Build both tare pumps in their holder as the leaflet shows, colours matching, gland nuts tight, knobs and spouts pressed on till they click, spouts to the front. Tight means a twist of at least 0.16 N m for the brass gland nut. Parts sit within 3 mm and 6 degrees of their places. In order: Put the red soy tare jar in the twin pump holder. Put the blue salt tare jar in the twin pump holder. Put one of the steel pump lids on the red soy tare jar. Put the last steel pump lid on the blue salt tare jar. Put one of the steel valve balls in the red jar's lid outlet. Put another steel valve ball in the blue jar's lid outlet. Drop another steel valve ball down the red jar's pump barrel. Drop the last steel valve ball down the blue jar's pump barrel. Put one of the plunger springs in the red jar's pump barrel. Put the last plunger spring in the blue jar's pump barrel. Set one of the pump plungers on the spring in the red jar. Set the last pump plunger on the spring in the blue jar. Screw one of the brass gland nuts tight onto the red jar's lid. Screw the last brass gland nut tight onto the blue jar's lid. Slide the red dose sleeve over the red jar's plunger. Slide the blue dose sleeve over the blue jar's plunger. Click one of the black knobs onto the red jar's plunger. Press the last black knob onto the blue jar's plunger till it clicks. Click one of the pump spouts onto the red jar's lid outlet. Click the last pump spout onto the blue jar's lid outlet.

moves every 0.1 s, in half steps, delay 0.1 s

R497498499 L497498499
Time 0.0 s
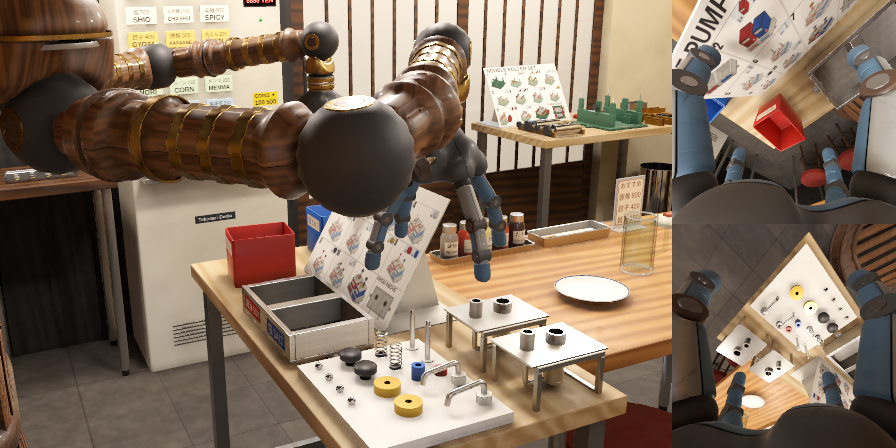C517 R535590518500600500457500590195t500390679i609500679m500609679r391500679e502535421 L490594669500600500543500410196t500610679i610500679m500390679r390500679e391538702

R497492499 L497492499
R497480499e503484505 L497480499e503482498
R497468499e503470505 L497468499e503468498
R497466499e502466503 L497466499e508470497
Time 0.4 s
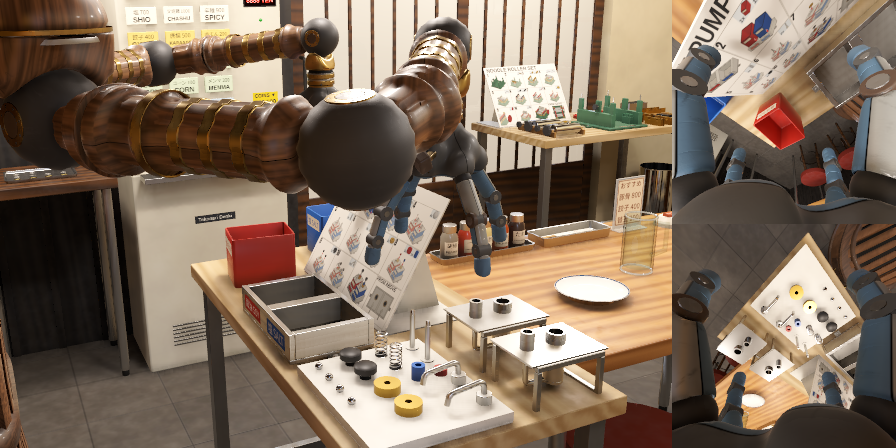C517 R535586518500600500457500590195t500390679i609500679m500609679r391500679e502531421 L490590669500600500543500410196t500610679i610500679m500390679r390500679e391534702

R497476499e502476503 L497478499e508484497
Re503492505 L499490498e508492497
hold
hold
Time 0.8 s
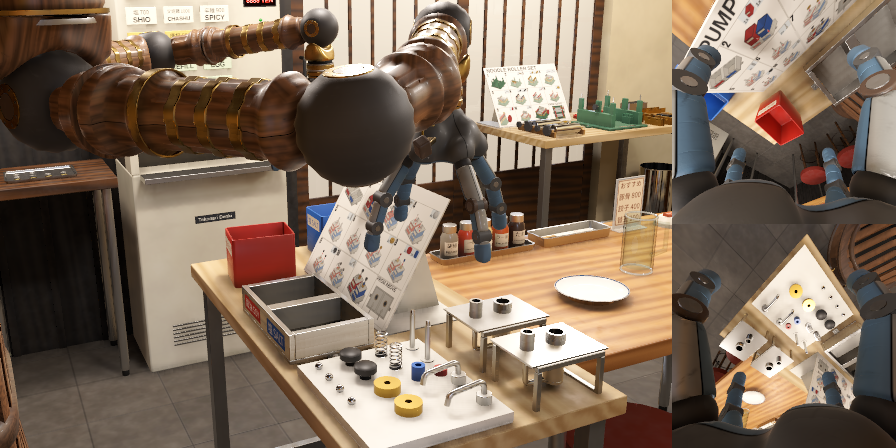C517 R535584518500600500457500590195t500390679i609500679m500609679r391500679e502528421 L490588669500600500543500410196t500610679i610500679m500390679r390500679e392531702

hold
hold
B502498500
B507489498
B515476497
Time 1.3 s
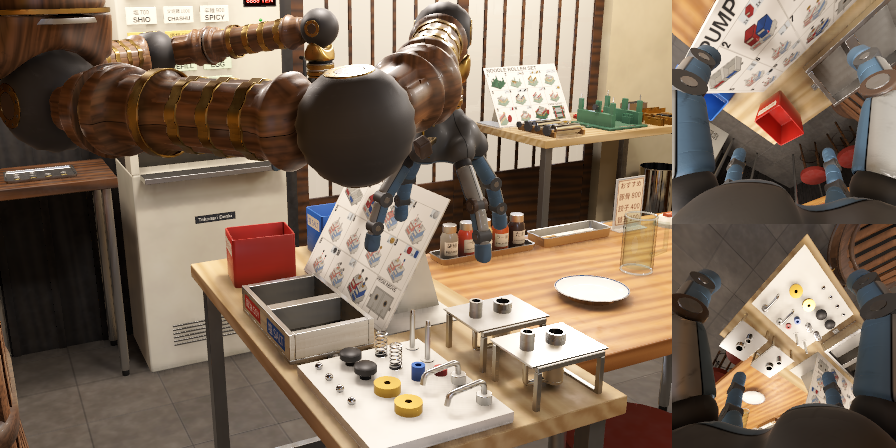C517 R536583518500600500457500590195t500390679i609500679m500609679r391500679e503528419 L490587668500600500543500410196t500610679i610500679m500390679r390500679e394531700

B521467496
B521468496
B515476496
B507490498
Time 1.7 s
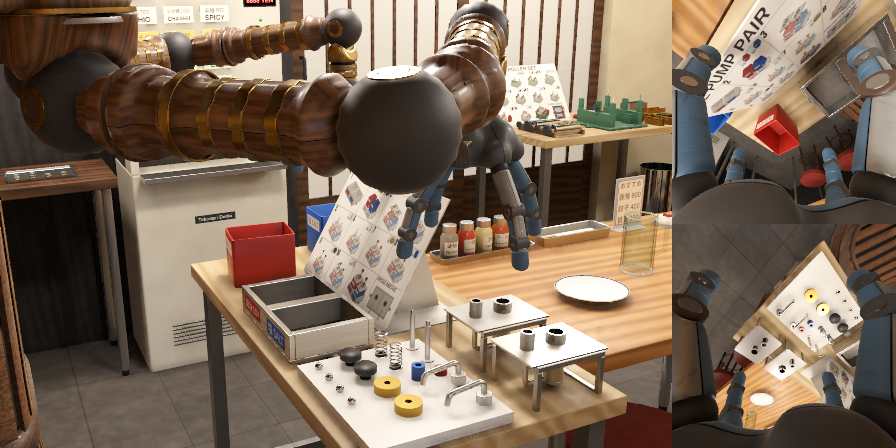C517 R551585507499600500458500591195t500390679i609500679m500609679r391500679e515528409 L507588658499600500542500409196t500610679i610500679m500390679r390500679e409531692

hold
hold
hold
R508506494
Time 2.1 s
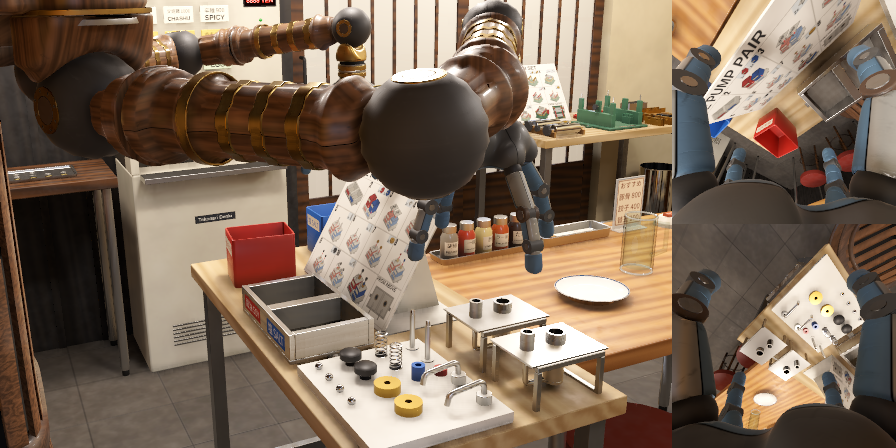C517 R548582508500600500458501591195t500390679i609500679m500609679r391500679e515528410 L505587659500600500542500409196t500610679i610500679m500390679r390500679e408531692

hold
hold
hold
hold
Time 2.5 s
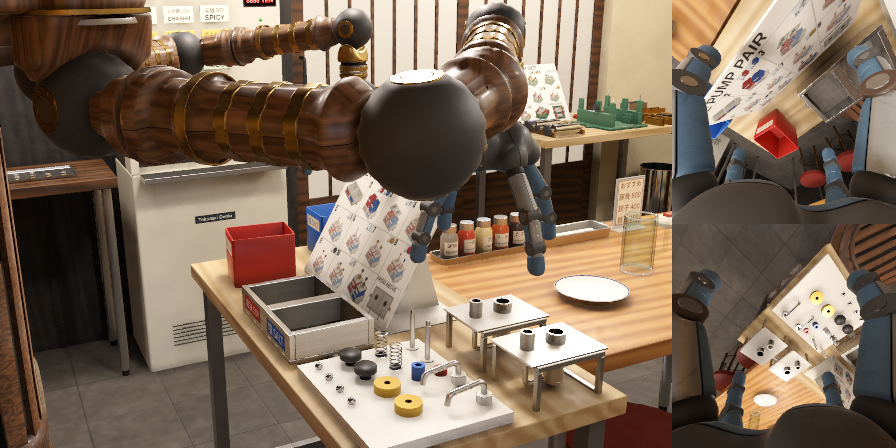C517 R551584506499600500458500591195t500390679i609500679m500609679r391500679e515528409 L508588657500600500542500409196t500610679i610500679m500390679r390500679e409531692

hold
L473498514500510500500t500497500i497500500m500503500r504500500
L448498526500520500500t500495500i495500500m500505500r505500500
L425504536500526500500t500495500i495500500m500505500r505500500
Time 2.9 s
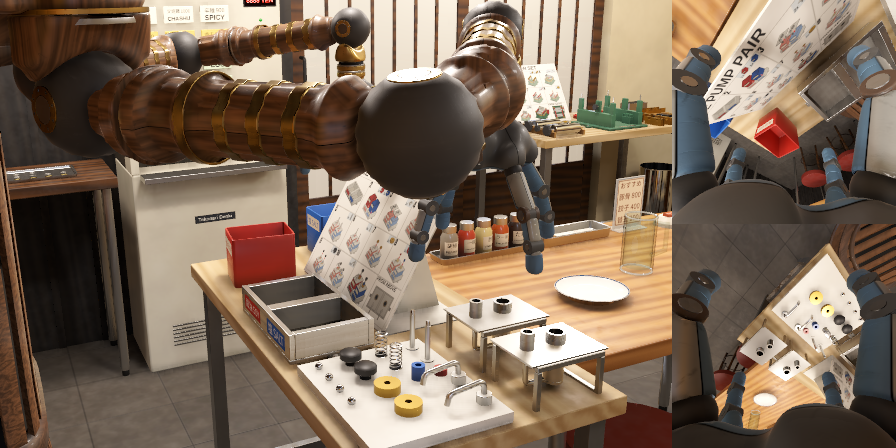C517 R550584507500600500458500591195t500390679i609500679m500609679r391500679e515528409 L503587659500600500537500407196t500608679i608500679m500392679r393500679e403532694

L414512541500532500500t500496500i495500500m500504500r504500500e416510518
L411522543500534500500t500497500m500503500
L414528544498532501500t500499501i495500501m500505501r505500501
L419538541498532501500t500491502i484500503m500517503r517500503
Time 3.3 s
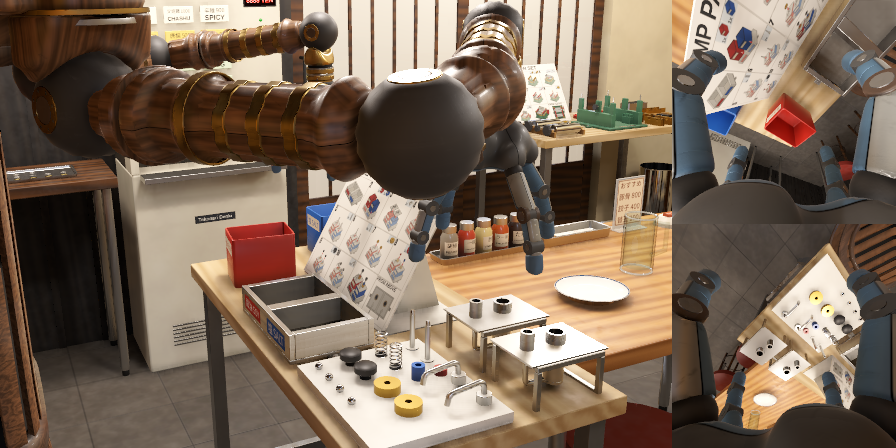C517 R550583507500600500458500591195t500390679i609500679m500609679r391500679e515528409 L485591668501600500513500401185t500602679i602500679m500398679r398500679e383536697

L422546538501532502500t500501500i499500500m500501500r501500500e421526501
L425552536501532502500t500494500i491500501m500509501r508500501e421522498
L429556534500532500500t500504499i509500498m500491498r491500498
L432562532500532500500t500502499
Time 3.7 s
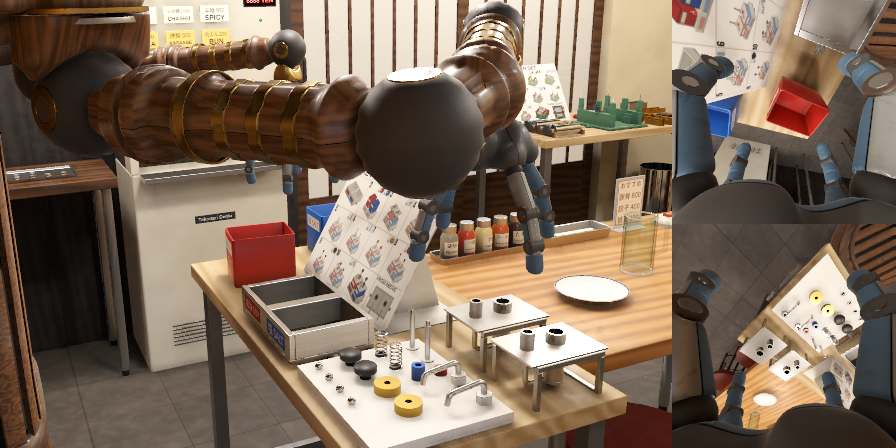C517 R550584507500600500458500591195t500390679i609500679m500609679r391500679e515528409 L468602677501600500488500401171t500598680i593500681m500407681r406500681e363542696

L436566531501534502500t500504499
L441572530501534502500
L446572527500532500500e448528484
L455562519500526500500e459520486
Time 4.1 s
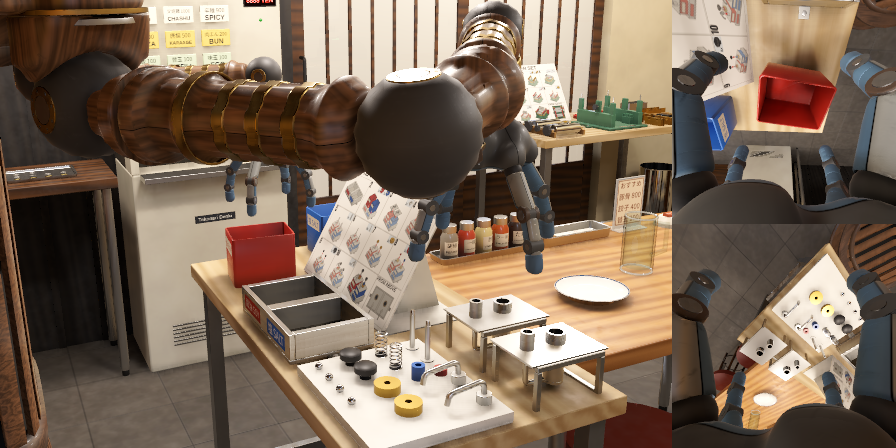C517 R550584507500600500458500591195t500390679i609500679m500609679r391500679e515528410 L455618684500600500463500407183t500602679i601500679m500399679r399500679e349550693

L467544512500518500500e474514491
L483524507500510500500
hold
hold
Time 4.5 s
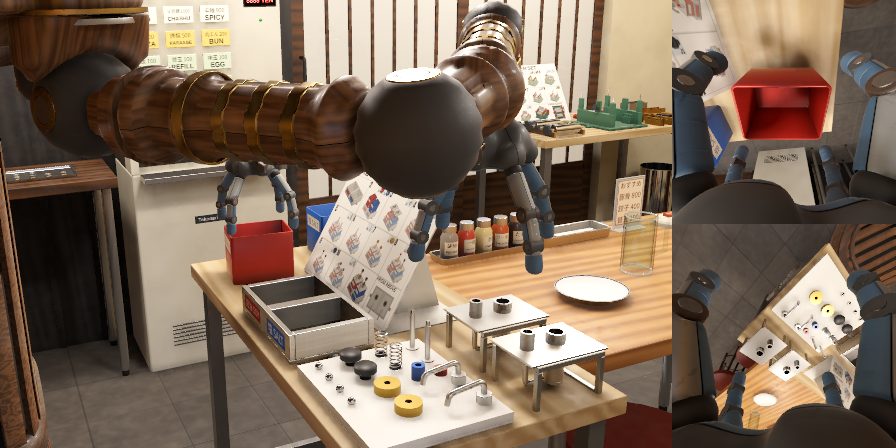C517 R550584507500600500458500591195t500390679i609500679m500609679r391500679e515528410 L449626687500600499452500412184t500602679i601500679m500399679r399500679e345552691

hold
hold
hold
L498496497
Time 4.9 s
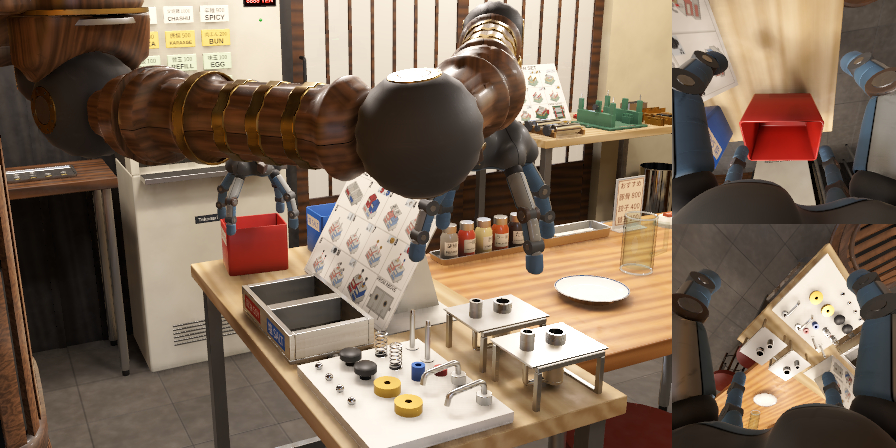C517 R550584507500600500458500591195t500390679i609500679m500609679r391500679e515528410 L449626687500600499452500412184t500602679i601500679m500399679r399500679e345552691

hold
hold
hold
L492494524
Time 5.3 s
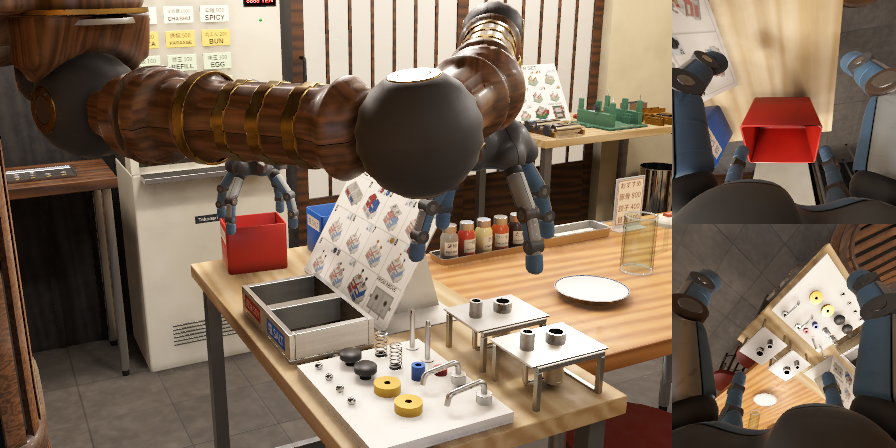C517 R550584507500600500458500591195t500390679i609500679m500609679r391500679e515528410 L449626686500600500452500412184t500602679i601500679m500399679r399500679e345552691

L485488556
L480488577
L478494585e490486500
L480504574e493488500
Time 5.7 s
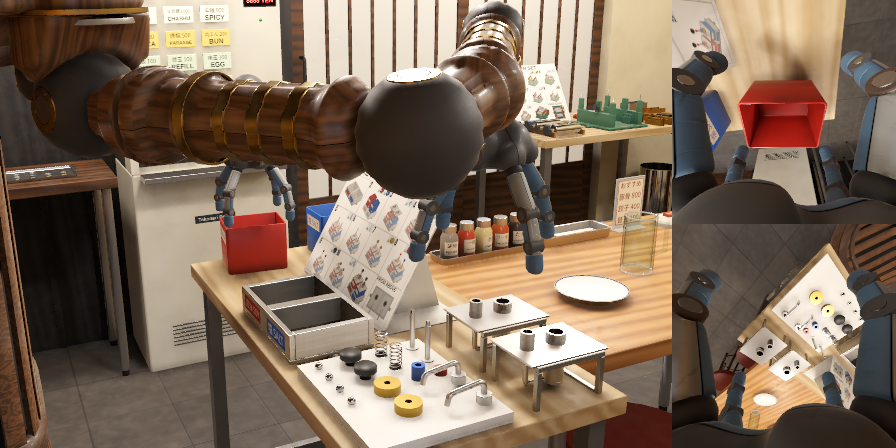C517 R550583507500600500458500591195t500390679i609500679m500609679r391500679e515528410 L446624702500600499452499412184t500602679i602500679m500399679r399500679e341550691

L484510552
L492508524
hold
L499498498
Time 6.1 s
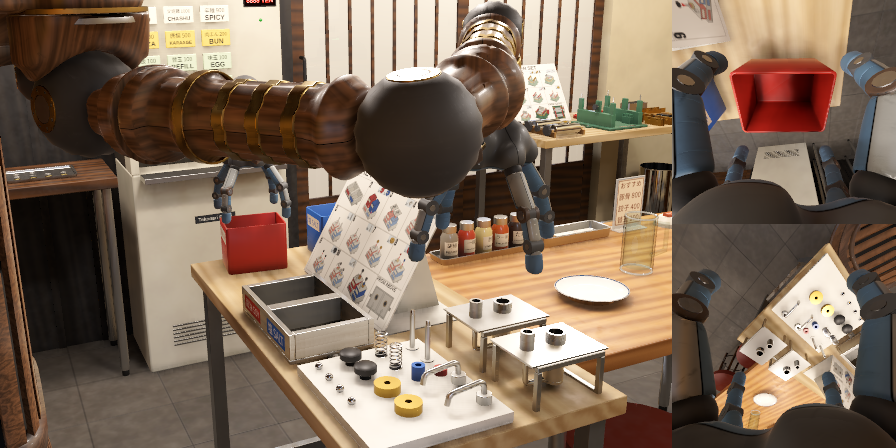C517 R550584507500600500458500591195t500390679i609500679m500609679r391500679e515528410 L444626709500600499452499412184t500602679i602500679m500399679r399500679e341550690

hold
L499502498
L499520496
L499538496502498499500
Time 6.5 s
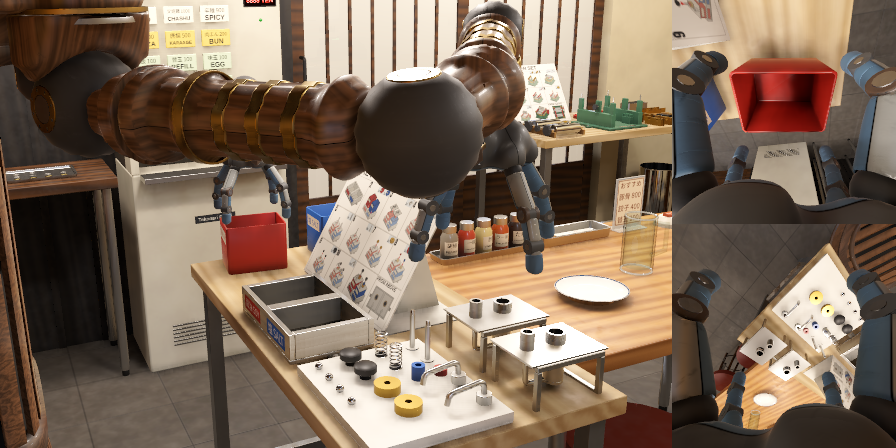C517 R550584507500600500458500591195t500390679i609500679m500609679r391500679e515528410 L444628709500600499452500412184t500602679i602500679m500399679r399500679e341551690

L501542497
L499536498
L499528498
L498520497
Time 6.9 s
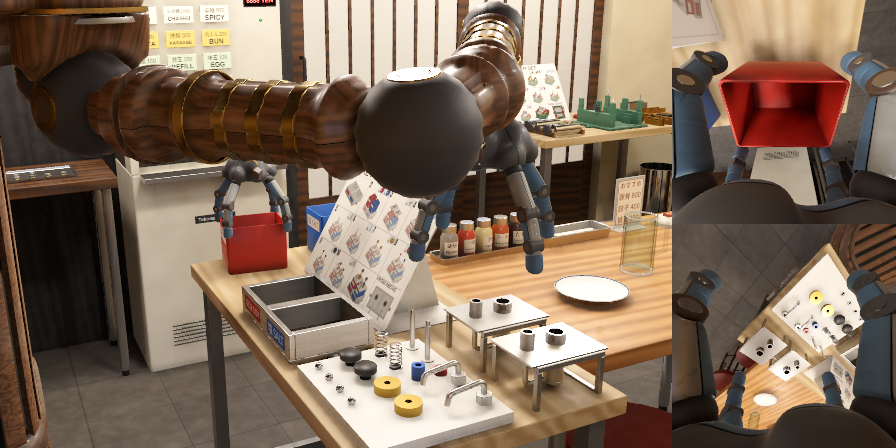C517 R550584507500600500458500591195t500390679i609500679m500609679r391500679e515528410 L444636709501600500453500412184t500602679i602500679m500399679r399500679e341556689

L499508498
L499500498
hold
Lt500495500i498500500m500502500r502500500
L499498498t500490500i492500500m500507500r508500500
Lt500487500i489500500m500511500r511500500
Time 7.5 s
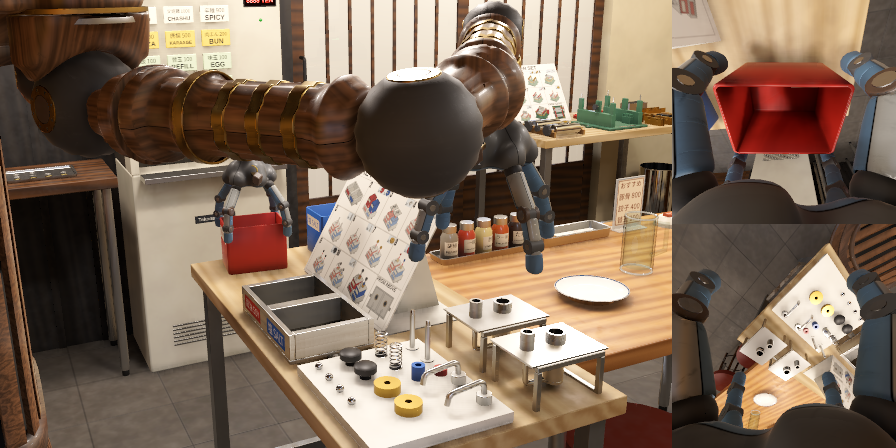C517 R550584507500600500458500591195t500390679i609500679m500609679r391500679e515528410 L444638709501600500453500412179t500599679i600500679m500400679r400500679e341557689

Li489500500m500511500r511500500
Lt500495500i489500500m500511500r511500500
Lt500509500i496500500m500511500r499500500
Lt500501501i492499501m500508501r508501501
